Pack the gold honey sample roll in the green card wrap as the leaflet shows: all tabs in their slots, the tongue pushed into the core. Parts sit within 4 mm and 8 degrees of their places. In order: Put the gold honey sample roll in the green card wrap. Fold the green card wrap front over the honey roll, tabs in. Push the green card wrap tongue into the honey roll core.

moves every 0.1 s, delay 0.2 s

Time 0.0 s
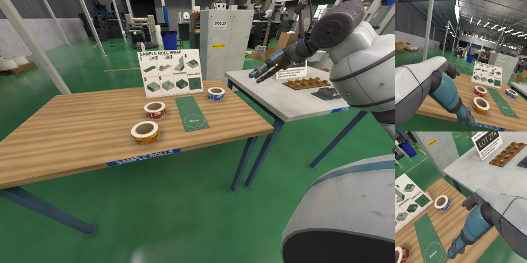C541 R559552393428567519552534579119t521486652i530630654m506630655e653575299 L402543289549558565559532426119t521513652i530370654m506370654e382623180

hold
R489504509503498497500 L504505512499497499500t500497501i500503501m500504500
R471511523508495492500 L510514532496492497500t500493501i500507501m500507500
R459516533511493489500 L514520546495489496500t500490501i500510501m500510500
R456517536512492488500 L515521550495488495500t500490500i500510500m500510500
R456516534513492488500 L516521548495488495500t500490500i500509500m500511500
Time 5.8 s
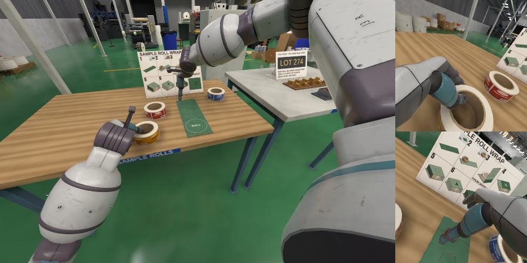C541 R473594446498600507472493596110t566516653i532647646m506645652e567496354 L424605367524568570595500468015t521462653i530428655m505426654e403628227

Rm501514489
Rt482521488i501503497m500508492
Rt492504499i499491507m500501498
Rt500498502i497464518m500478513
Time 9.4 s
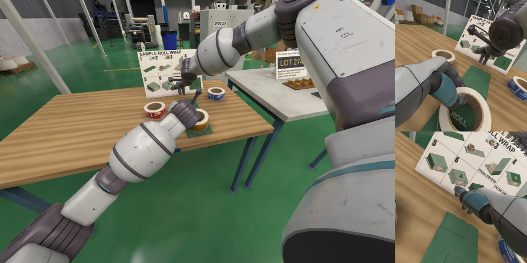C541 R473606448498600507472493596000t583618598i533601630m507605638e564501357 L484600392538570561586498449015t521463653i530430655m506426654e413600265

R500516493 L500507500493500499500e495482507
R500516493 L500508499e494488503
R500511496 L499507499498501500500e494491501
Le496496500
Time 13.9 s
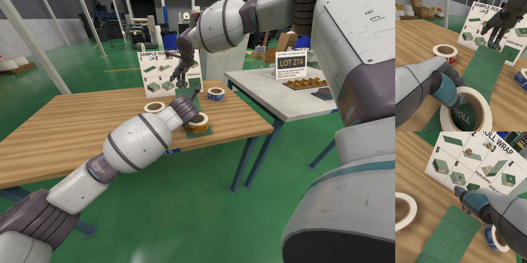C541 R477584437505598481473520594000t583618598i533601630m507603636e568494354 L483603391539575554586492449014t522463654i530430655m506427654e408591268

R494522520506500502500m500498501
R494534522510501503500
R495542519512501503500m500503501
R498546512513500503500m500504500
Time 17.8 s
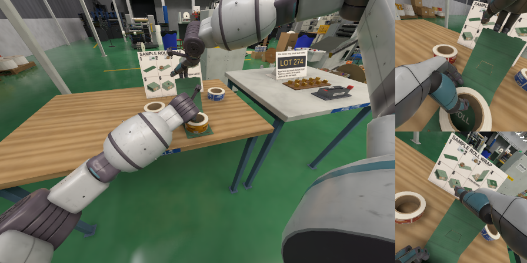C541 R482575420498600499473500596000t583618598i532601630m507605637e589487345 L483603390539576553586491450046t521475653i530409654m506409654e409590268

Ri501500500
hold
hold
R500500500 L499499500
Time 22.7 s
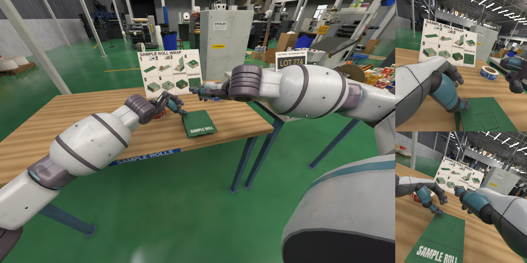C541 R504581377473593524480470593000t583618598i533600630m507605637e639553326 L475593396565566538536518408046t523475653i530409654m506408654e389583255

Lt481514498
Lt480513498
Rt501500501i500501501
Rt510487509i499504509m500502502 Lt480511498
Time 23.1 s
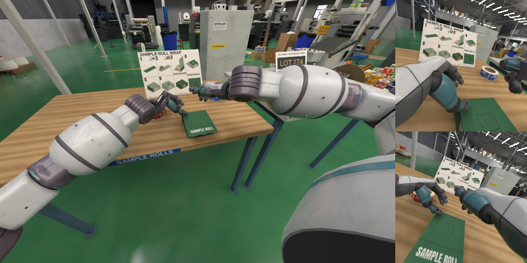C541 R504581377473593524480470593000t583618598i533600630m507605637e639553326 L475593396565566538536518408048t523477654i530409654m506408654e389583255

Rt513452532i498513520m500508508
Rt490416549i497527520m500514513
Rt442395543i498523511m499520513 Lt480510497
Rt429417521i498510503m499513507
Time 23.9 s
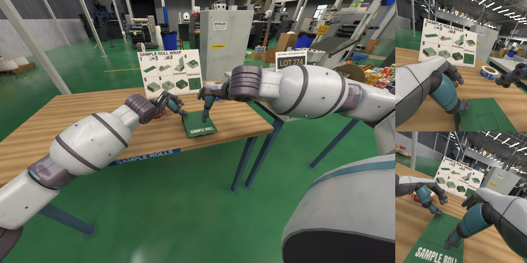C541 R504581377473593524480470593115t529493654i530629653m506627653e639553326 L476593396565566538536517408048t522477653i530409654m506408654e389583256

R498503501501501500500 L499513502
R493507498505501499500 L498510503t479507498
R488511495508501498500 L498507505
R486512493510501498500e479423518 L496507507t481506498
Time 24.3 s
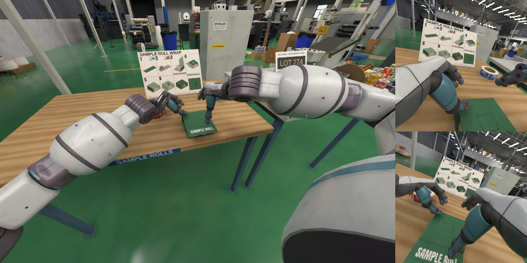C541 R504582377473593526481469593119t521486652i530628654m506630654e639548327 L476593396565566538536517408048t521477653i530409654m506408654e389583256

R486513493509501498500e472435520 L495509508t483504498
R490518495505500499500e479469515 L495510509t484501499
R496520499e490493508 L496510509t485499499
R500520502e494501505 L497510507t486498498
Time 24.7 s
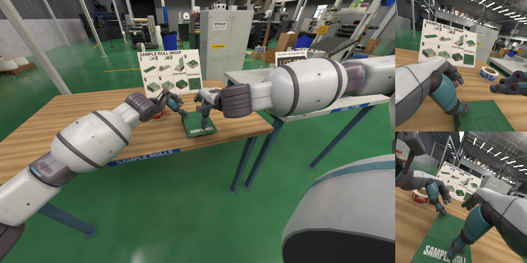C541 R500586375476589537481458589119t521486652i530628654m506630654e631526333 L475592398565566538536518408053t518482653i530409654m506408654e390582257

R500519502 Lt487498498
R500520501 L497511503t488495498
R500519502 Lt489494498
R499516504 Lt489495498
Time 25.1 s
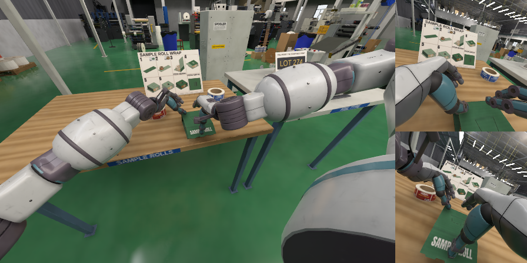C541 R499594374476589538481457588119t521487652i530628654m506630654e627523336 L475592400565566538536517408053t518482654i530409654m506408654e390582258

R498512506 Lt490496499
R498506507
R499502507t501500500 Lt491496499
R499500507 Lt491495498
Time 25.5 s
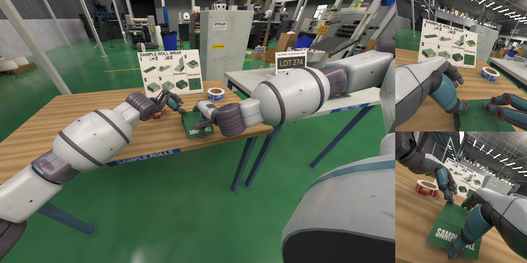C541 R498599374476589538481457588119t521486652i530628654m506630654e625523338 L475593400565566538536518408049t519478653i530409654m506408654e390582258

R499500507t501502501 Lt492495498
Rt500504501
Lt492498499
Rt500504501
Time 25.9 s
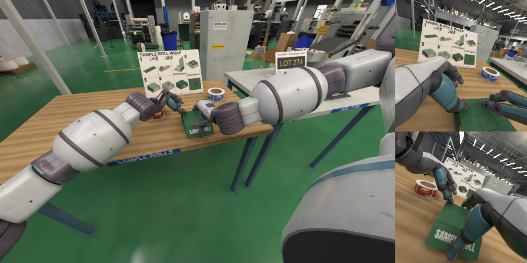C541 R498599377476589538481457588119t522483651i530628654m506630654e624522338 L474593400564567538536518408045t520474653i530409654m506408654e390582258

Rt500504501 Lt493502500
Lt493503500
Lt493504500
hold
Lt494505500
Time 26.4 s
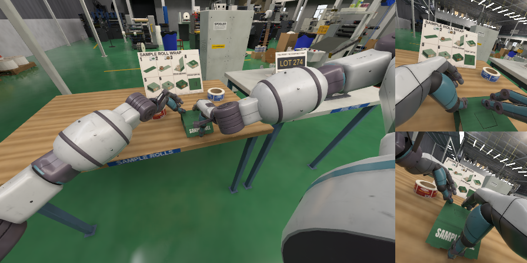C541 R498599377476589538481457588119t521486651i530628654m506630654e625522338 L474593400564567538536519408042t520472653i530409654m506408654e391582257

Rt500504501 Lt494506500
hold
Lt494507501
hold
Lt494507501
Lt494508500
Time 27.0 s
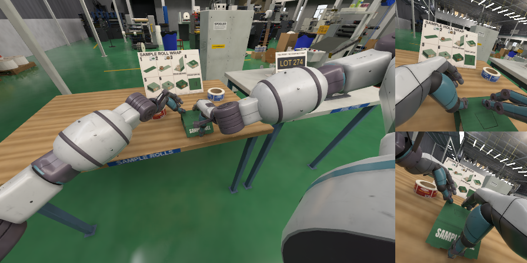C541 R498599377476589538481457588119t521486651i530628654m506630654e625522338 L474593400564567538536519408043t521473653i530409654m506408654e391582257

hold
Rt501504500 Lt494509500
Rt501505500 Lt494509501
Rt500505501 Lt494509501
Lt494510501
Rt500503501
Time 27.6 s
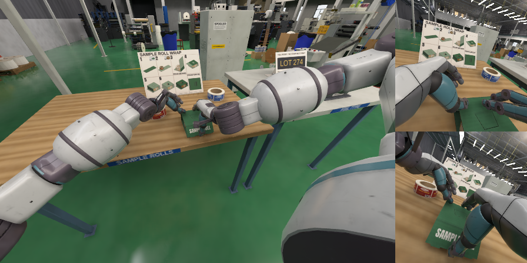C541 R498599377476589538481457588119t522489651i530628654m506630654e625522338 L474593400564567539536519408044t522473653i530409654m506408654e391582257

hold
Lt494511500
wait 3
Lt494511500
hold
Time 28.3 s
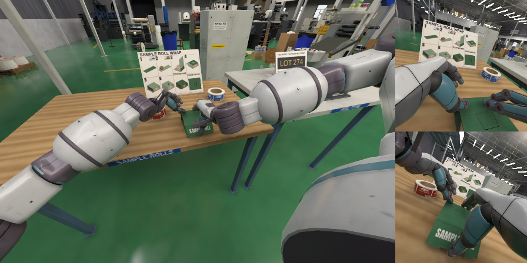C541 R498599377476589538481457588119t522489652i530628654m506630654e625522338 L474593400564567539536519409045t522474653i530409654m506408654e391582257

Lt494512501
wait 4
Lt493512500
hold
hold
hold
Lt493513500
hold
hold
Lt493512501
hold
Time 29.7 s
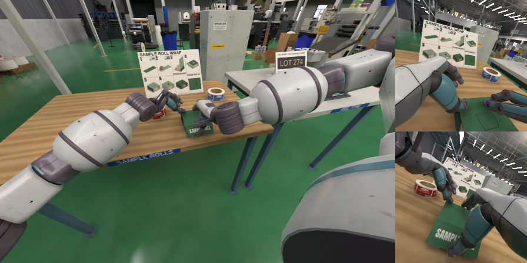C541 R498599377476589538481457588119t522489652i530628654m506630654e625522338 L474593400564567539536519409045t522475653i530409654m506408654e391582257

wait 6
Lt493513500
hold
hold
hold
Rt499503500
hold
hold
hold
Rt500502501
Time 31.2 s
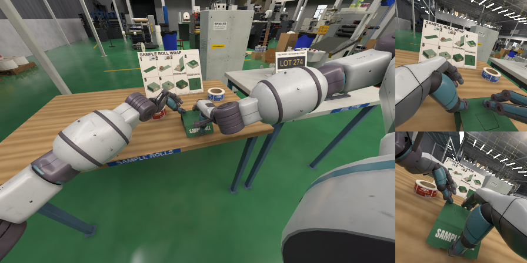C541 R498599377476589538481457588119t522490651i530628654m506630654e625522338 L474593400564567539536519409046t522475653i530409654m506408654e391582257

hold
hold
hold
hold
hold
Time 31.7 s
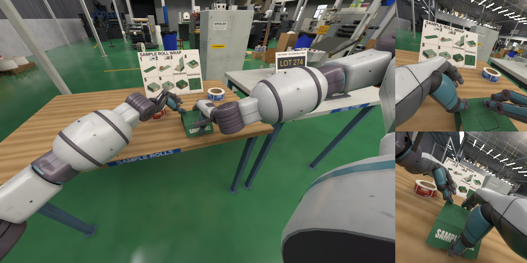C541 R498599377476589538481457588119t522489652i530628654m506630654e625522338 L474593400564567539536519409046t522475653i530409654m506408654e391582257

Lt493512500
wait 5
Rt501502500
Lt493511500
hold
hold
hold
hold
Rt500502501
hold
hold
hold
hold
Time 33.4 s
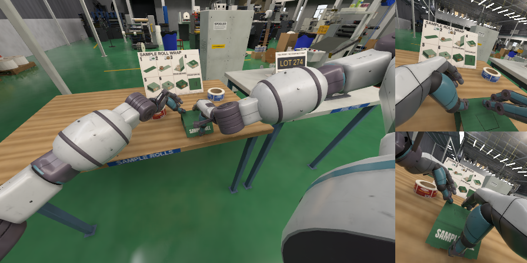C541 R498599377476589538481457588119t522490652i530628654m506630654e625522338 L474593400564567539536519409046t522475653i530409654m506408654e390582257

hold
hold
hold
hold
hold
Lt493510500
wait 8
Rt500502500
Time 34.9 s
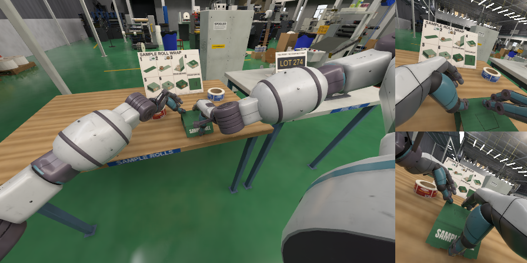C541 R498599377476589538481457588119t522490652i530628654m506630654e625522338 L474593400564567539536519408046t522475653i530409654m506408654e390582257

hold
hold
Rt500501500
hold
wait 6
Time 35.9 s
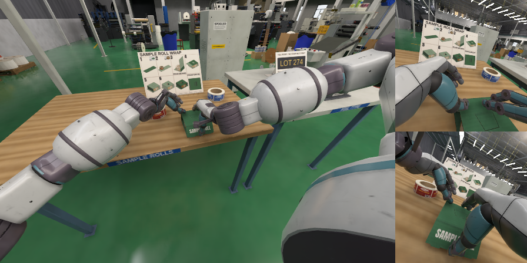C541 R498599377476589538481457588119t522490651i530628654m506630654e625522338 L474593400564567539536519408046t522475653i530409654m506408654e391582257

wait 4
Lt493510500
hold
hold
hold
Lt493509501
hold
hold
Rt501502500
hold
hold
Rt501501501
Lt493510500
hold
hold
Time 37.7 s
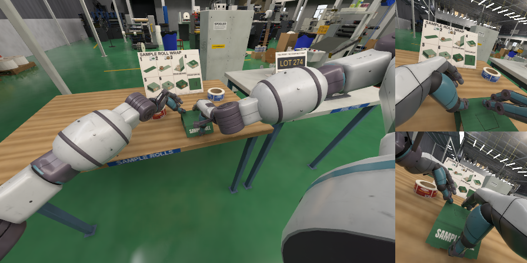C541 R498599377476589538481457588119t522490652i530628654m506630654e625522338 L474593400564567538536519408045t522475653i530409654m506408654e390582257

Rt500502500
hold
Lt493510500
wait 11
Lt493511500
hold
hold
hold
hold
Lt493510500
hold
hold
hold
hold
hold
Rt499502500
hold
hold
hold
hold
hold
Rt500502501
Lt492509500
Rt500502501
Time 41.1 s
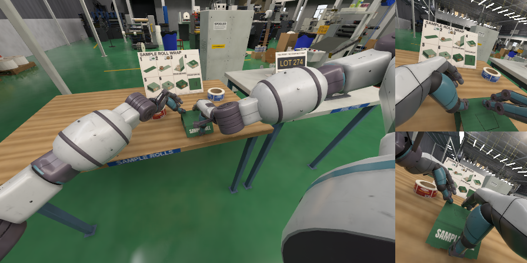C541 R498599377476589538481457588119t522490651i530628654m506630654e625522338 L474593400564567539536519408046t522475653i530409654m506408654e391582257

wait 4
R499504504 L501507502
R499506506500499500500 L501507503
R499505507
R499501507501499500500 L501507502
